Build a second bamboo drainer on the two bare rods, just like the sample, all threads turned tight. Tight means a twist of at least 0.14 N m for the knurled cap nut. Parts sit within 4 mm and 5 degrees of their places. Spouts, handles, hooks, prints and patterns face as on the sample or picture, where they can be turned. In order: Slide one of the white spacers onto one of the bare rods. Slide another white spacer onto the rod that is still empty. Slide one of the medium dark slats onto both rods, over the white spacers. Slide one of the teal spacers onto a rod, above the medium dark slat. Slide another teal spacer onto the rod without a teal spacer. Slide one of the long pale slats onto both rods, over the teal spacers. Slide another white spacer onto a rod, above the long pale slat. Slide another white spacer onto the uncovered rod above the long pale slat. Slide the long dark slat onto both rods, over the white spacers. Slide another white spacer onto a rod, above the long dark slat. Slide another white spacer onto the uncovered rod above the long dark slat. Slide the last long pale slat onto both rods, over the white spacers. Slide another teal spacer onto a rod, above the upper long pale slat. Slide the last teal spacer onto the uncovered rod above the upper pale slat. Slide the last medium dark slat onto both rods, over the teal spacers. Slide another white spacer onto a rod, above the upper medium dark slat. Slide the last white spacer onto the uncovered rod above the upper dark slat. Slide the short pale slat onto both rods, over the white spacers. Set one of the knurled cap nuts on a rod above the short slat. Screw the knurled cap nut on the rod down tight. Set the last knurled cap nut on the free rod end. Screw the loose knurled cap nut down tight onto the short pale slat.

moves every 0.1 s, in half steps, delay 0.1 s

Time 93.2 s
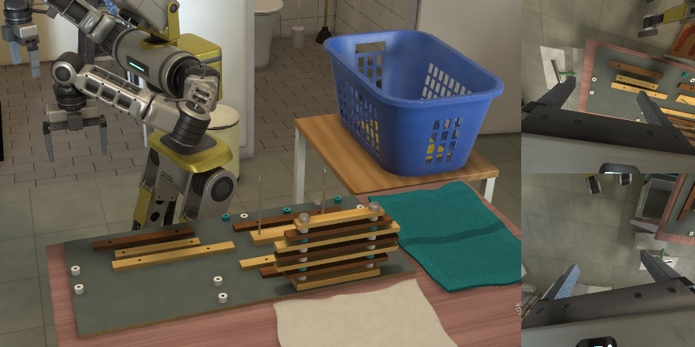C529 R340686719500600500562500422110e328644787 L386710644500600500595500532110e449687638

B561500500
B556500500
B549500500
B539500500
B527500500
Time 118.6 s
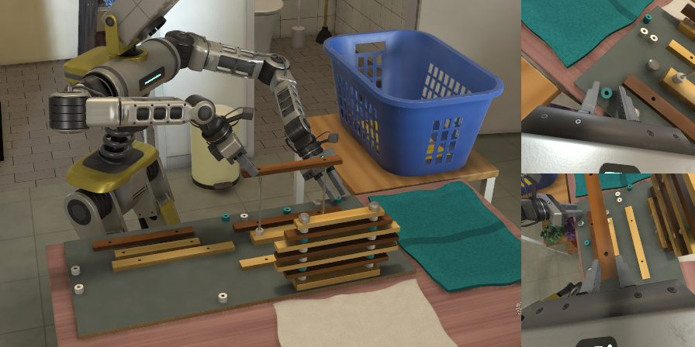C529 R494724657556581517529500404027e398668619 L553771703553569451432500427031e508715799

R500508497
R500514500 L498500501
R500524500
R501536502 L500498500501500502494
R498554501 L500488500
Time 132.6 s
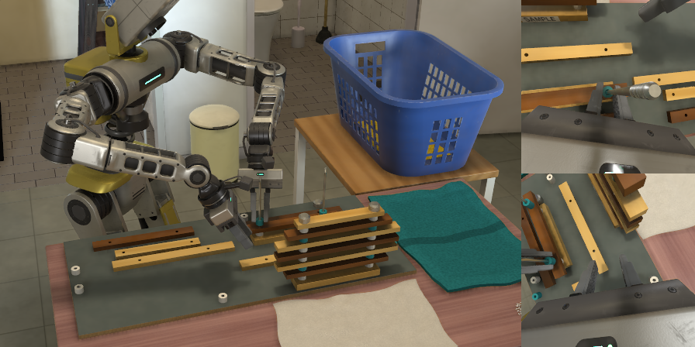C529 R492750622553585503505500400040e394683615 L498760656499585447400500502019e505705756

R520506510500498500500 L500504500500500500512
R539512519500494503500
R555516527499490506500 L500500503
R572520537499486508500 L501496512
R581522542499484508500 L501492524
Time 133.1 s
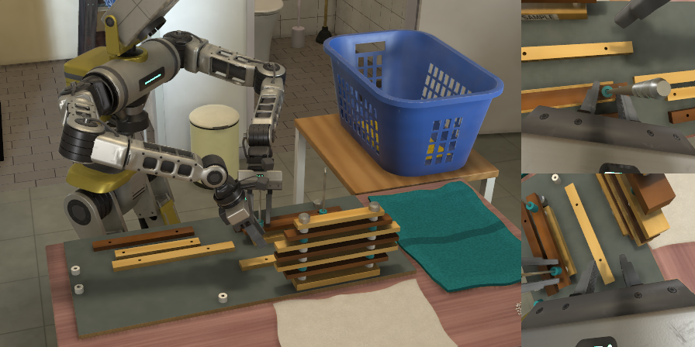C529 R504754628549587506512500401040e408684617 L498760657499585447400500502031e505705757

R586522543499484508500 L496486538
R585524542499486508500 L490482547e518482541
R582524541498486507500 L475480551501498502500e517474540
R574526537499486506500 L460480550501496502500e513478535
R557528527498488504500 L444478552500494500500
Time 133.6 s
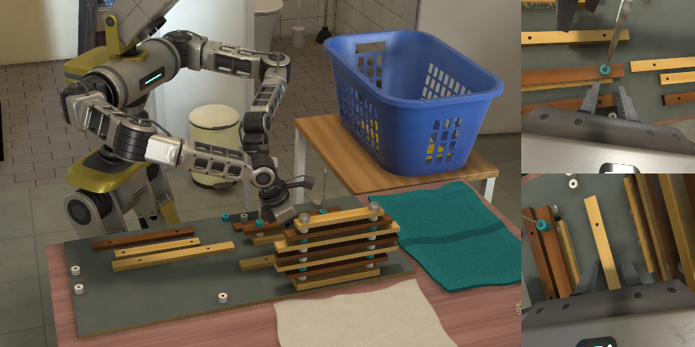C529 R524759638542590511525500403040e430689627 L494756667500585447400500500031e509702766

R539528519498492504500 L436476552500494500500
R520524510 L440478547
R507518502 L447484536501496502500
R500510497499500498500 L462490526
L476492515
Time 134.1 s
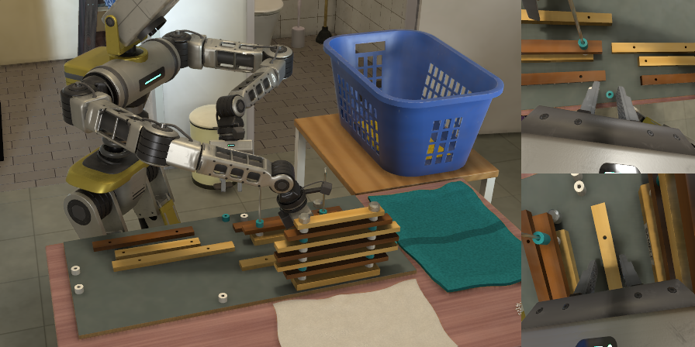C529 R531766642539591512530500405040e440696636 L479751679502585447400500496031e511698772

L490496507502500499500
hold
L497500500500500500500
hold
R500500500
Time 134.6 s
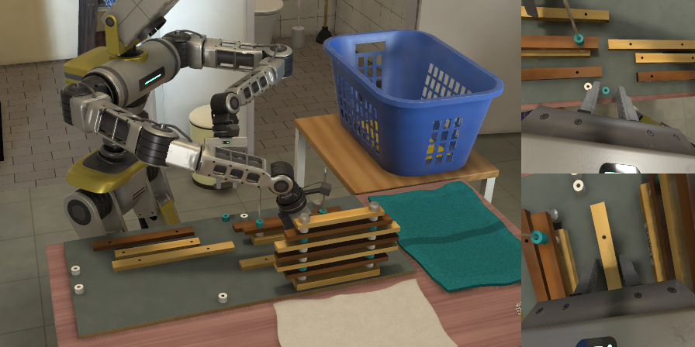C529 R531766642539591512530500405040e440697636 L476750681503585447400500495031e511698772

R500502500
R502510499
R502520499
R500528500
R500528500
R500520500
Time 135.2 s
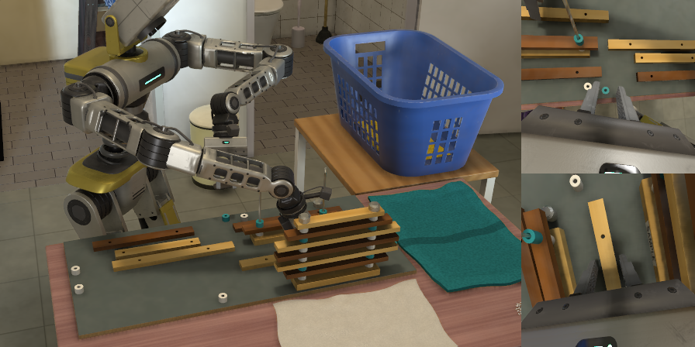C529 R531771642539591512530500405040e441700637 L477750681502585447400500495031e511698772

R502510499500500500478
hold
R500500500
hold
hold
hold
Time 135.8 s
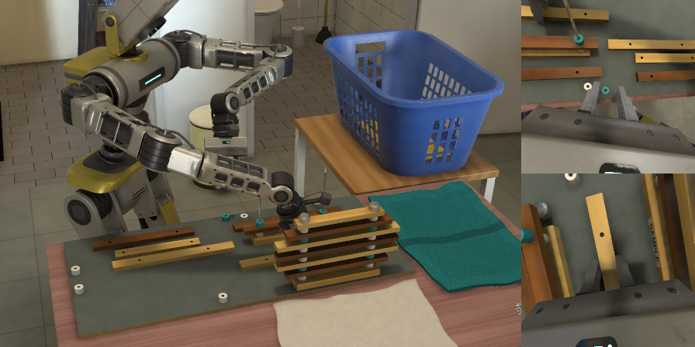C529 R532772642539591512530500405027e441701638 L477750681502585447400500495031e511698772

hold
R500488500
R498472501
R498444504 L500500500
R498420511e491446492
R497404522
R493396530
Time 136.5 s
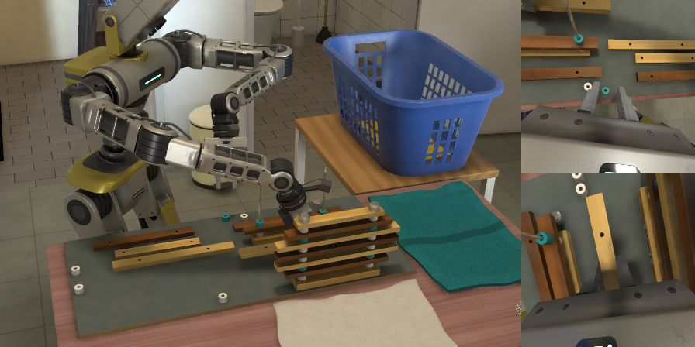C529 R531759643539591512530500405027e439690635 L477750681502585447400500495031e511698772

R492394536 L500500500
R491396539
R492402543
R491406549
R491420552
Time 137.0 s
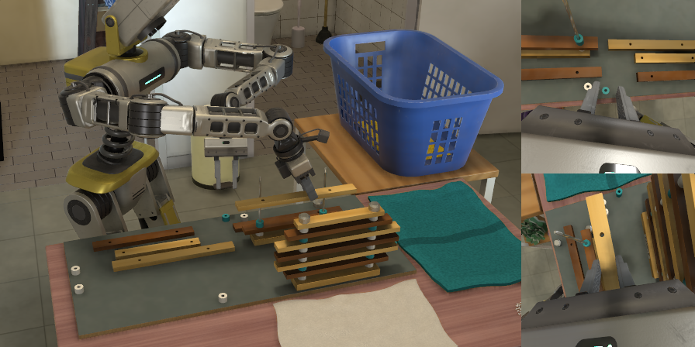C529 R529731654539591512530500405027e436674636 L477750681502585447400500495031e511698772

R489438553
R490460554
R489478556e501472514
R489502556e501480512
R490518550
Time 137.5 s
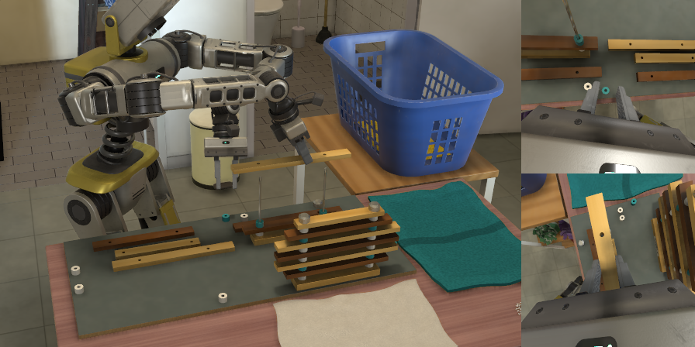C529 R526719667539591512530500405027e436667639 L477750681502585447400500495031e511698772

R495526534
R499522513
R504514495
R505504484
hold
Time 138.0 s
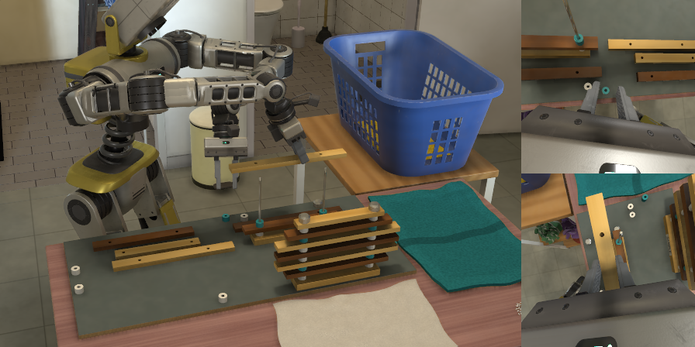C529 R525724673539591512530500405027e437668640 L477750681502585447400500495031e511698772

R501498494
hold
hold
hold
R503500490500502500500 L507508500500498500500
R507502480 L516520498500494500503
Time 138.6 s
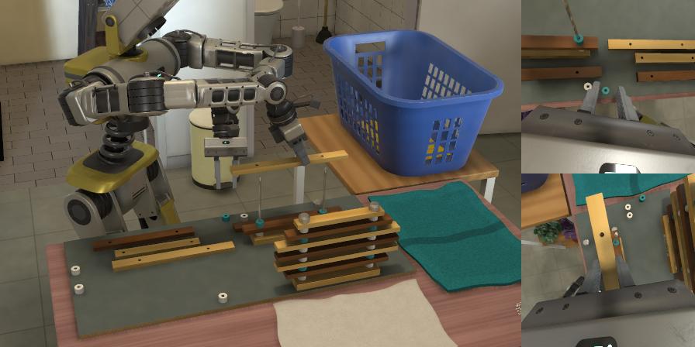C529 R525724672539591512530500405027e437668640 L477750681503585447400500495031e511698772

R508504474 L530536497500490500500
R508504477 L542550496500486500500
R507504485 L545552497500484500500
R502508493 L538548497500486500500
R500510497 L523534498500492500500
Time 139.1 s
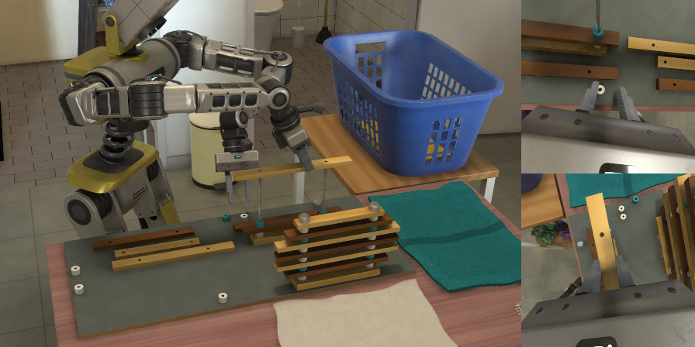C529 R527725666539591512529500404027e437670639 L487763680509585448401500483034e510705774

R500514500 L510520500500496500500
R500524500 L503510500
R498538501 L502504499500498500500
R500560500 L502502499
R500578500 L500500500e500494497
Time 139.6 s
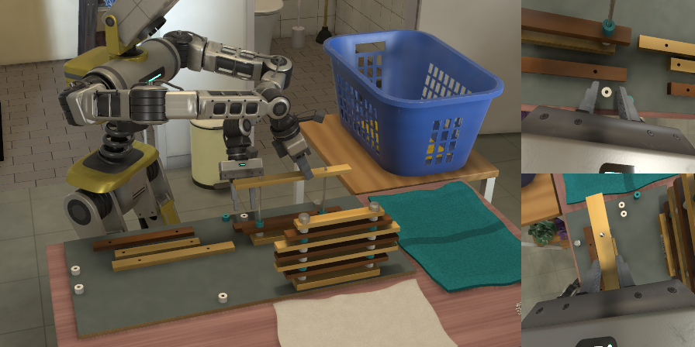C529 R527735666539591512529500404027e438674638 L488766680510585448402500481034e510707774

R500586500
R498580501
R498570501
R500556500
R500536500
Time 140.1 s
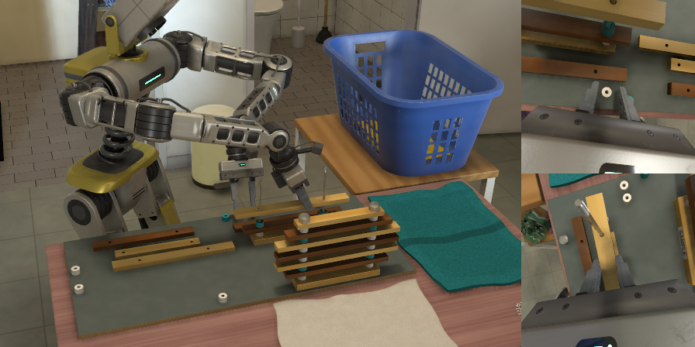C529 R527755666539591512529500404027e441684638 L488766680510585448402500481034e510706774

R499520498e505504504
R500508500
R500504500500500500512
hold
hold
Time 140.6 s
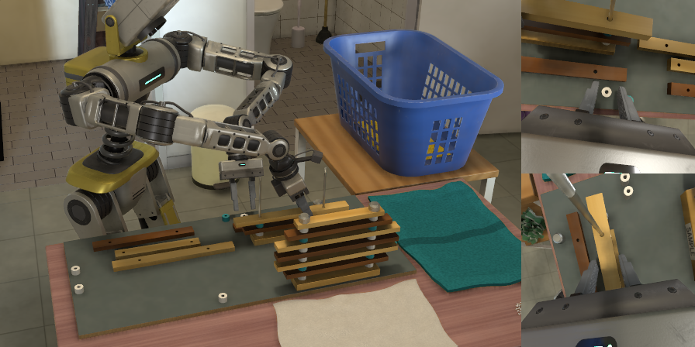C529 R527758666539591512529500404039e441684638 L488766680510585448402500481034e510706774

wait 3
R500486500
R499472498
R492448489
R483430477502500499500
R476416463502500496500
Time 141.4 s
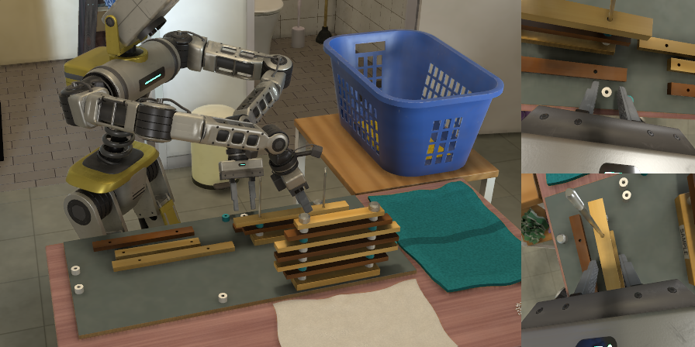C529 R527752665539591512529500404039e439681637 L488766680510585448402500481034e510706774

R466418451500500497494
R458432444500500497500
R455450439500500497500
R454472434500500497500
R453488433502500496500e441502467
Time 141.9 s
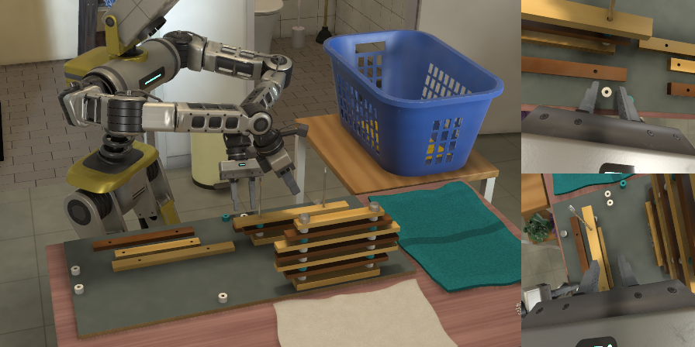C529 R517733652542590512529500404033e425674627 L488766680510585448402500481034e510706774

R448506429e436508467
R443520423500500497500
R442536418500500497500
R442546418502500496500
R443552423502500496500
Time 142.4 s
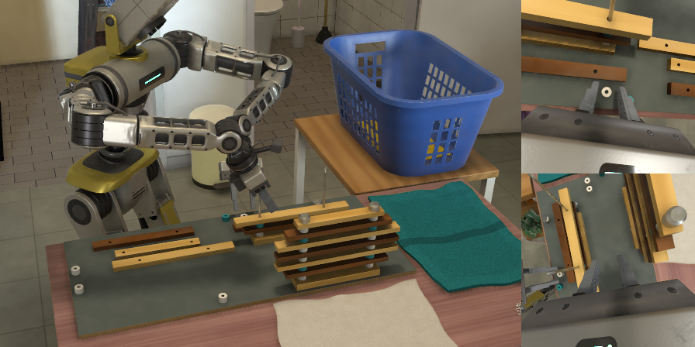C529 R502736629545588514529500404033e403680617 L488766680510585448402500481034e510706774

R443558423500500497500
R446560423500500497500
R446560423502500496500
R447560428502500496500
R449558431500500497500e473524497
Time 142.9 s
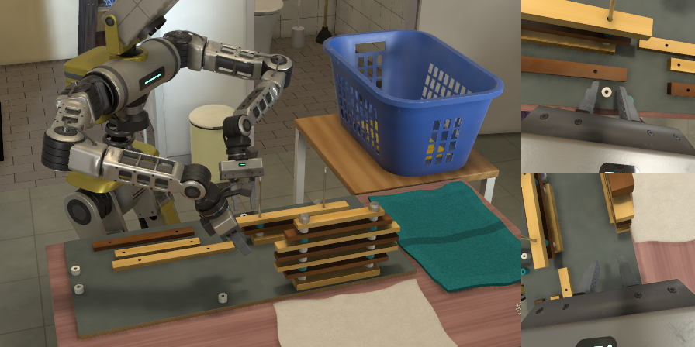C529 R487752608549586515529500404033e390690614 L488766680510585448402500481034e510706774

R460554442500500497500
R472548459
R485538479499500498500
R495524494
R500512500
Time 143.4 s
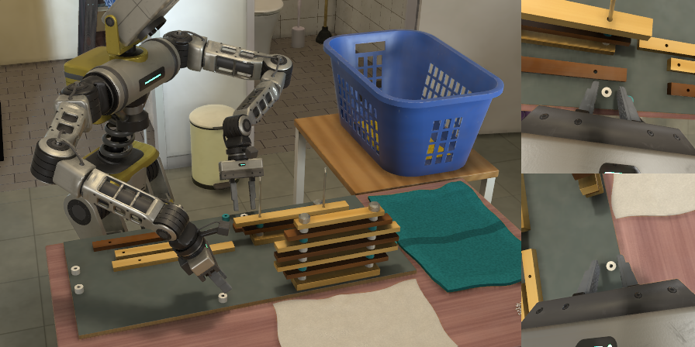C529 R479765597551585516529500404033e388695614 L488766680510585448402500481034e510706774

R500504500
hold
R500500500
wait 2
L498510501
L497520500
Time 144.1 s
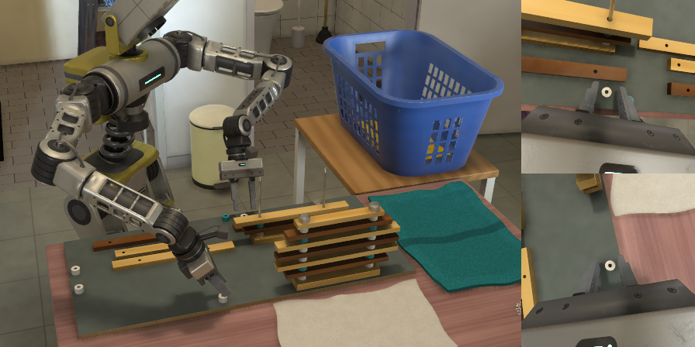C529 R479766597551585515529500404033e388695614 L488766680510585448402500481034e510706774

L499528498
L500528500
L500520500
L500510500499500498480
hold
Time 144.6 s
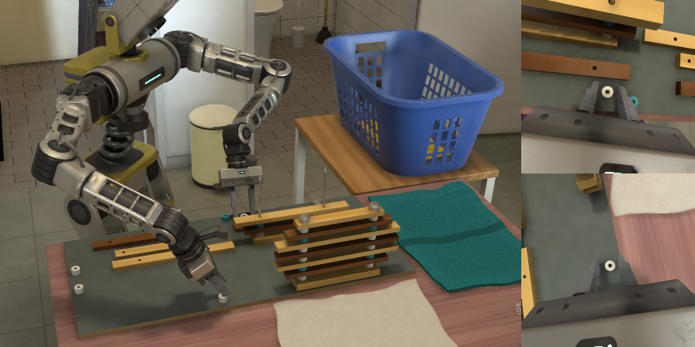C529 R479766597551585515529500404033e388695614 L488772680510585448402500481033e509710773

hold
hold
L500488500501500502494
L501476502
L510456500
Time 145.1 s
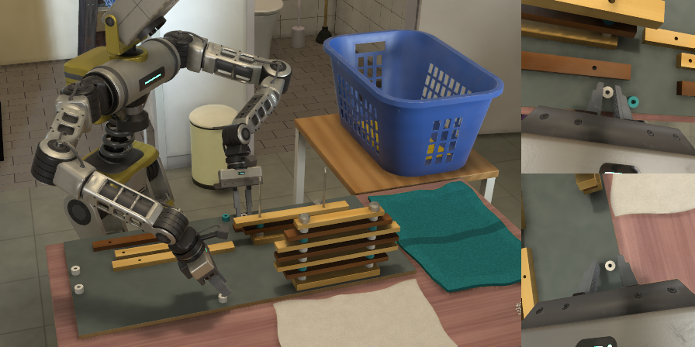C529 R479766597551585515529500404033e388695614 L488771680510585448402500481018e509710774

L520442500
L542432499e510450517
L560430498
L575432497
L582436500
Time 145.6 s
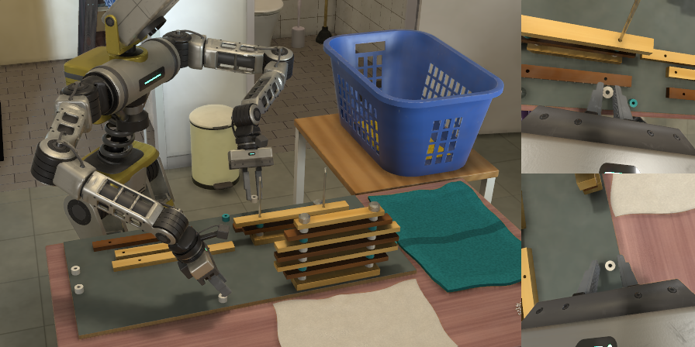C529 R479766597551585515529500404033e388695614 L496756680510585448402500481018e511700777

L583434498
L583434498
L583436498
L583438498
L579438496
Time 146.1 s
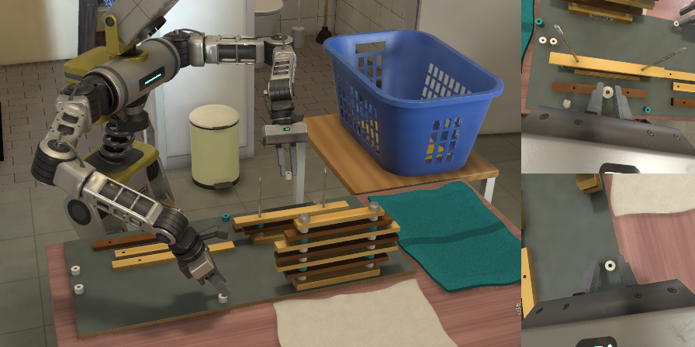C529 R479766597551585515529500404033e388695614 L519738680510585448402499481018e512692780

L574444493
L561454485
L545468477
L525482477
L510492480
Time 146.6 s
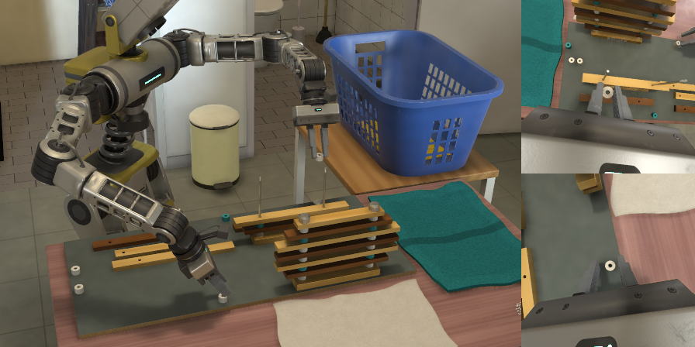C529 R479766597551585515529500404033e388695614 L537724676510585448402499481018e510687772

L502498489
hold
hold
R500510500 L502502489
R500520500 L505504479
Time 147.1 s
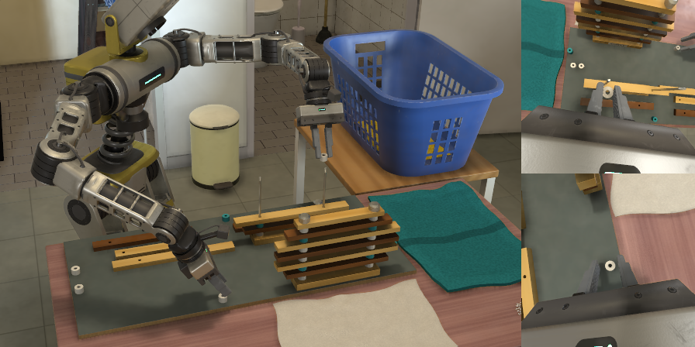C529 R479766597551585515529500404033e388695614 L538724674510585448402500481018e510687769

R500528500 L504506475
R500528500 L502504476
R500520500 L503506483499500498500
R502510499500500500481 L501508492
R500504500 L502510499
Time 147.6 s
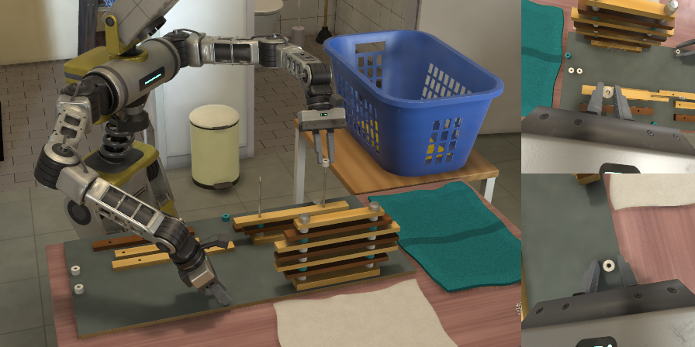C529 R479772597551585515529500404033e389697614 L539725668510585448402500481018e508688764

L500512500
L500524500
R500498500 L500536500
R500486500500500500493 L500556500
R500472503500500500504 L500570500
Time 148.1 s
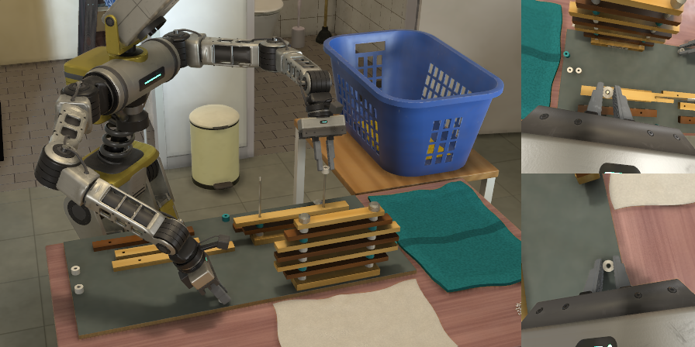C529 R479772597551585515529500404019e390698614 L539730668510585448402500481018e509691764

R502452513 L501578502
R507436530 L501574502
R510430554 L501564502
R514430577e484468502 L500550500
R515434588e487468502 L500532500
